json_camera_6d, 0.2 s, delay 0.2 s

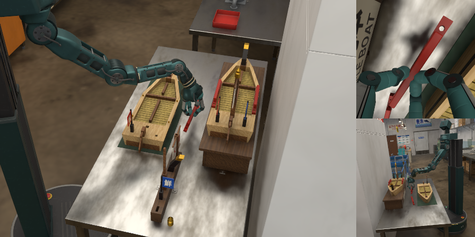R 58 -25 1940, -2 77 64, -95 -21 22, 4, tips 0 -18 152, 5 3 148, -6 3 147. Base. Camera 1294, 2 -77 -64
{"arm": {"position": [0.058, -0.025, 1.940], "rotation": [-0.299, 0.605, -0.738, -0.954, -0.208, 0.215], "gripper": 0.004, "thumb": [0.000, -0.018, 0.152], "index": [0.005, 0.003, 0.148], "middle": [-0.006, 0.003, 0.147]}, "base": [0.000, 0.000, 0.000]}

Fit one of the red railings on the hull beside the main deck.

{"arm": {"position": [0.048, -0.037, 1.935], "rotation": [-0.298, 0.604, -0.739, -0.954, -0.188, 0.232], "gripper": 0.024, "thumb": [0.000, 0.014, 0.132], "index": [-0.022, -0.013, 0.123], "middle": [0.020, -0.012, 0.124]}, "base": [0.000, 0.000, 0.000]}
